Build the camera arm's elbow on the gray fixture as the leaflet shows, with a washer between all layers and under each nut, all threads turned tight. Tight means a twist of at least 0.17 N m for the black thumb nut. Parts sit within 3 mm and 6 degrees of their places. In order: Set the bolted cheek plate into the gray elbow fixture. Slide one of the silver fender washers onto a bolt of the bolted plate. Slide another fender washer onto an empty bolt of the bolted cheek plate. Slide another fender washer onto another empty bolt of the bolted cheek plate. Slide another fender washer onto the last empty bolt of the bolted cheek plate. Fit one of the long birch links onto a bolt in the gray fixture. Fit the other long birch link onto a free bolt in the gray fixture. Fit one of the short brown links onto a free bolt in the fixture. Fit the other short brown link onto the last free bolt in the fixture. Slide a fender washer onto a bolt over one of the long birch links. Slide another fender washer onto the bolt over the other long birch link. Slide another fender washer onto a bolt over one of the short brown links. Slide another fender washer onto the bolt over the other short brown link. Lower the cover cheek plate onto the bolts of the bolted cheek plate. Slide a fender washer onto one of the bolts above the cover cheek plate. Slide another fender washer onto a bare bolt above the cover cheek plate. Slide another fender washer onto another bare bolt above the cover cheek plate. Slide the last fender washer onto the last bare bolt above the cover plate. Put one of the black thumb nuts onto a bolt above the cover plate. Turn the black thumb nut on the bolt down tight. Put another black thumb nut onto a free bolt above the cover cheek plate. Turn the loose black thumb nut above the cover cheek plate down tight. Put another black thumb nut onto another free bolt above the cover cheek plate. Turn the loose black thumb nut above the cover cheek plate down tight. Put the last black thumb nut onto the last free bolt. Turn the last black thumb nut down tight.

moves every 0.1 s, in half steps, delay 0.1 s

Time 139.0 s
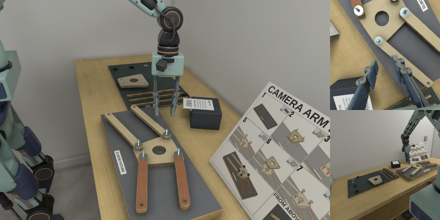C533 R504606417501599487400500495038e427493420

R472500607506490502500
R472500607504490500500
R470500606504490500500
R470500606504490502504
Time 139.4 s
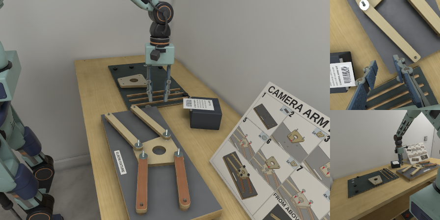C533 R498606441502600490401500487041e425489429

R472502607504490502500
R472502607506490500500
R470500606506492500500
R470500606504492502504
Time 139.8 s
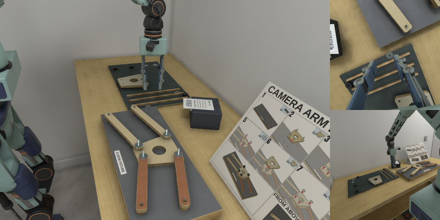C533 R491606464502600493402500480045e424488438

R470500606504490502500
R472502609504490500500
R470500606504490500500
R470502606504490502504
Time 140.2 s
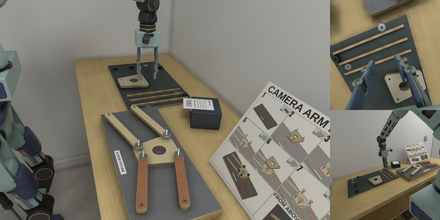C533 R485606487501600496404500473049e423489447

R472504605504490502500e506522540
R472512601506490500500
R479538581504494500500
R485562555502496500500
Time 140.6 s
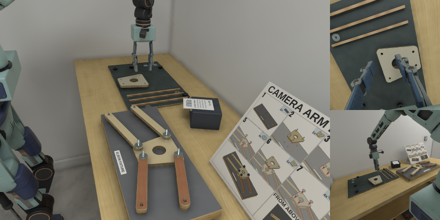C533 R478607510500600499406500466053e424494457

R492560528
R498540508502498500500
R500518498
R502508498
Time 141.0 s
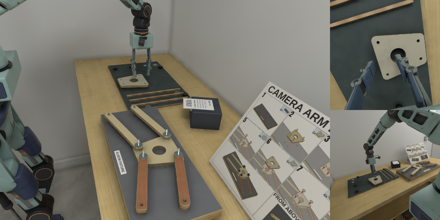C533 R476618518500600499407499464053e427501464

hold
hold
hold
R500514500
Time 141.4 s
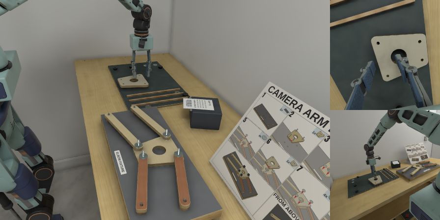C533 R476620518500600500407500464053e427502463

R500526500
R500530502
R502522502
R500512500
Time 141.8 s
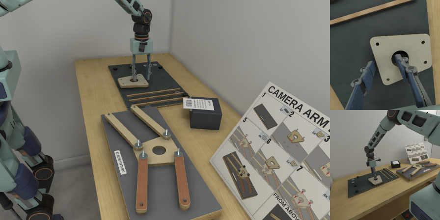C533 R476624518500600500407500464053e428504464

hold
R500502500
R500500500500502500478
hold
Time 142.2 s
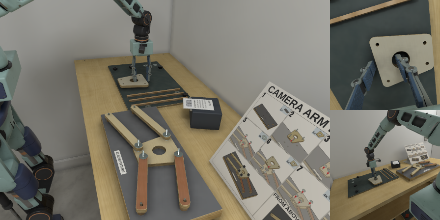C533 R477626518500600500407500464053e429505465

hold
hold
hold
hold
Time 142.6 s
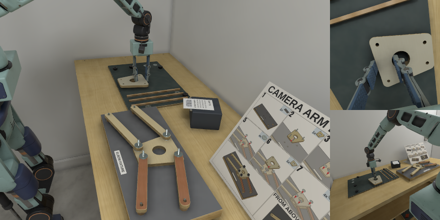C533 R476625518500600500407500464040e429505465

hold
hold
R500480500
R500456500
R502426494
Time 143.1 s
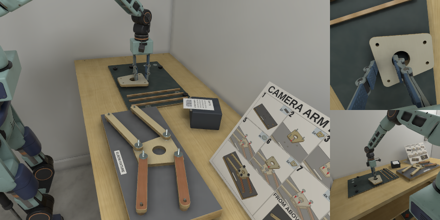C533 R477623518500600500407500464040e428504464

R505410482
R513422453
R518450423
R526478403
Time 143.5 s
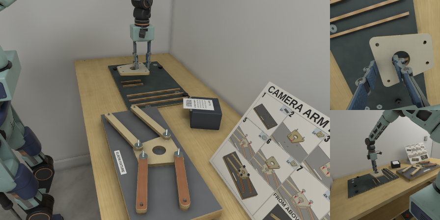C533 R478606511500600500407500464040e424494459

R528494399
R528500399
R526500397
R526500397
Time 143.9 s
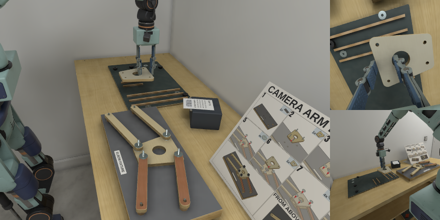C533 R484605489500600500407500464040e424489446

R528500399
R528500399
R526500399
R526500397
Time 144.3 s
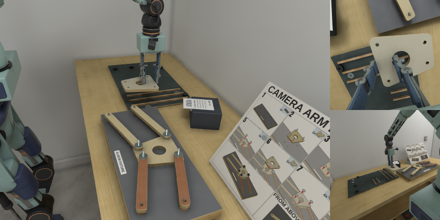C533 R490605467500600500407500464040e424488435

R528500397
R528500397
R528500397
R526500397
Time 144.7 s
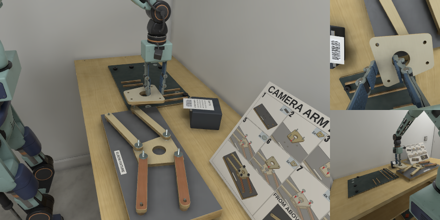C533 R496605445500600500407500464040e425489424

R526500397
R526500399
R528500399
R528500397
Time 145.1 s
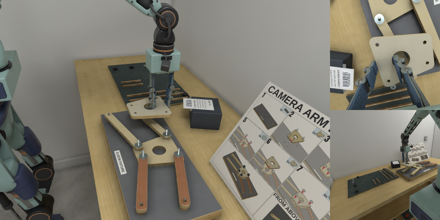C533 R502605422500600500407500464040e426492413

R528500397
R526500403
R523502413
R515508441
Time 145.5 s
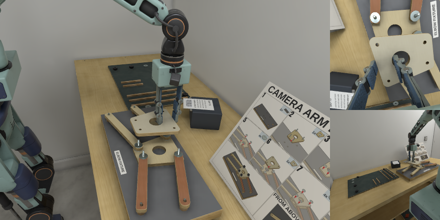C533 R507605401499600500407499464040e427499404

R508512470
R503508488
hold
R500500500500498500500
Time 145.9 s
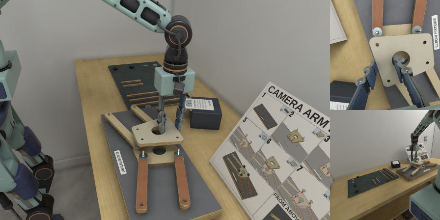C533 R509607394500600499407499464040e429503401

hold
hold
hold
R503502488
R505504474500502500500
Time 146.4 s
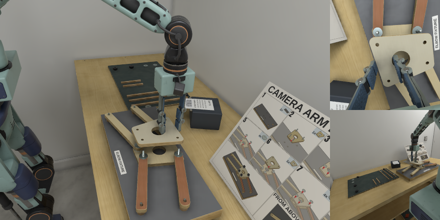C533 R509607394500600500407500464040e429503401

R506504468
R503504476
R503504486
R502506496
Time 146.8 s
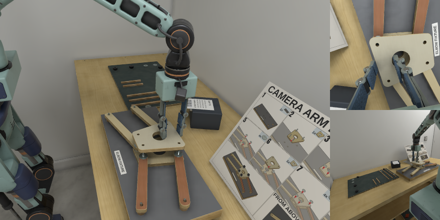C533 R510608389500600500407500464040e429506399

R500506500
R500506500
R500508500
R500510500
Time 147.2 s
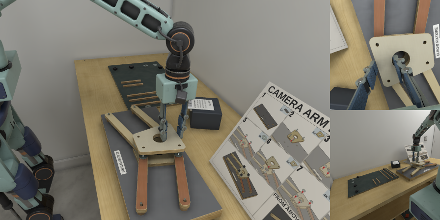C533 R510610388500600500407500464040e430507398

R500516500
R498520500
R500518500
R500510500
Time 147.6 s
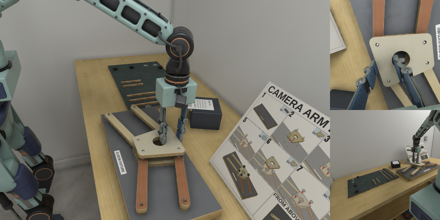C533 R510613388500600500407500464040e430508398

R500504500
hold
hold
hold
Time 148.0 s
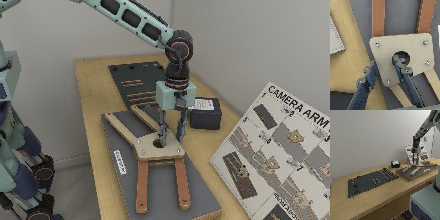C533 R510615388500600500407500464040e431509398

R500500500500500500511
hold
hold
hold
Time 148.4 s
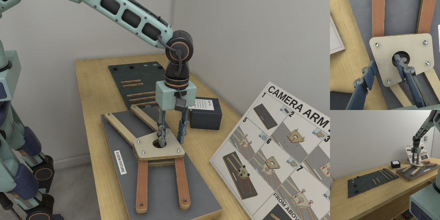C533 R510615388500600500407500464051e431509398

R500490500
R500470500
R495458518496500498500
R487458547488500495500
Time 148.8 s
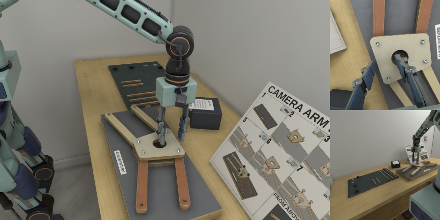C533 R510611388500600499406500465051e430508398

R480472577480500493495
R475488591475500491500e480434577
R470498596473500490495
R470500596473500490500
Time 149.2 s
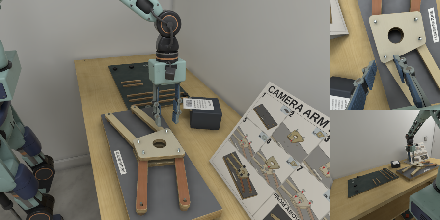C533 R505606405506599484407500465044e426494410

R472498599473500490497
R472500599473500490500
R472500597473500490497
R472500599473500490500
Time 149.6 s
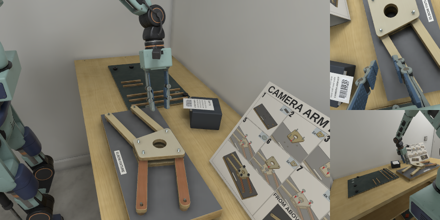C533 R499606426514592464407500464038e423487432

R472500599473500490497
R472500599473500490500
R472504597473500490500
R472510595473500490497
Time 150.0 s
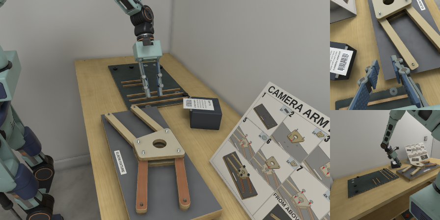C533 R493605448521582447407500464033e421488454

R478530577478500493500
R485558551486500495500
R493566526492500498500
R497550510
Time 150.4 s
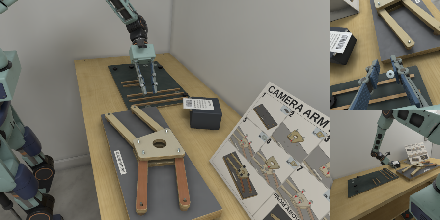C533 R489614462525572435407500464030e421499472

R500528502
R500512498
R500504500
hold
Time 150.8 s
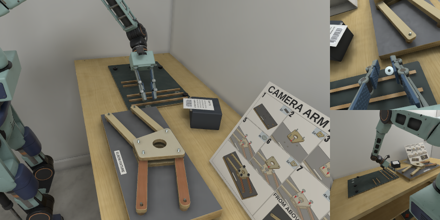C533 R489620463525572435407500464030e423505475

hold
R498520500e508512498
R496538500e512522503
R496540500500500498500e510524507
R496530500e506518506
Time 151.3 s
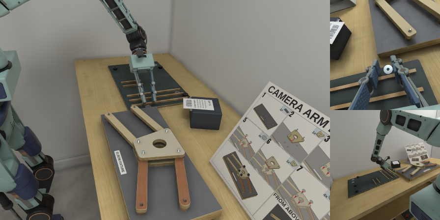C533 R489624463525572435407500464030e424507476

R498518500e502510504
R500506500
hold
hold
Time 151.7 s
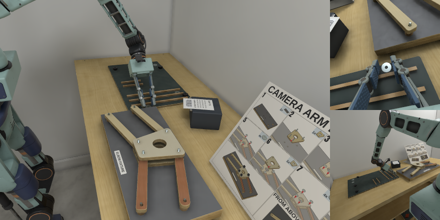C533 R488627463526571435407501464030e425510477

hold
R500504500502500500492
hold
hold
hold
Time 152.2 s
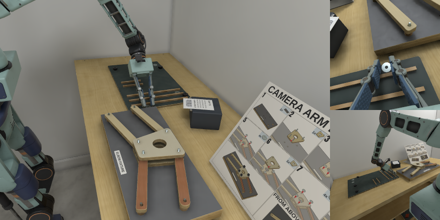C533 R488627463525572435407500464023e425510477

hold
R498502500
R494502498500500500496
hold
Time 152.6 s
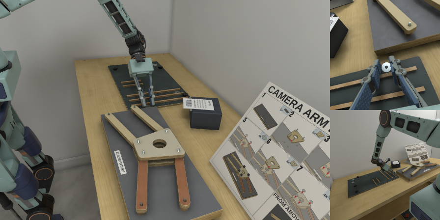C533 R488627463526572435407501464023e425509476

hold
hold
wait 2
R500484500
R500460500
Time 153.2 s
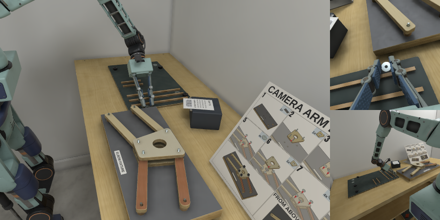C533 R487627463525572435407500464022e424509477

R500430498
R502412492
R510416469
R517434441
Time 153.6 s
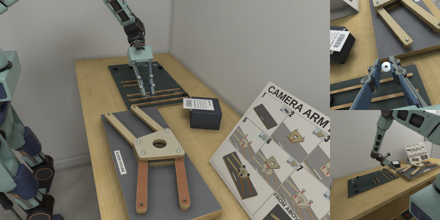C533 R488612462526572436407501464023e421500473

R527464417
R529488408
R530500406
R530500406
